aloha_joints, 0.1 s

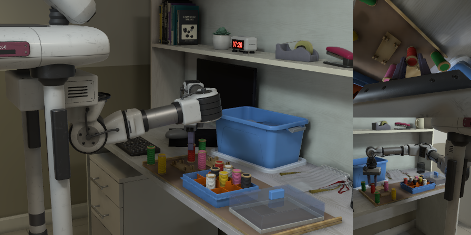R joints 17 99 -92 89 -81 88 -71, 738 260 75, 1 0 -100, 61 80 1, 30. Torso joints 524. Base. Camera -170 -1272 579, 47 86 -22, 88 -48 1
[0.300, 1.734, -1.599, 1.557, -1.415, 1.540, -1.239, 0.27, 0.524, 0.000, 0.000, 0.000]

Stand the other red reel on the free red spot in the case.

[0.299, 1.755, -1.580, 1.550, -1.395, 1.560, -1.242, 0.24, 0.525, 0.000, 0.000, 0.000]
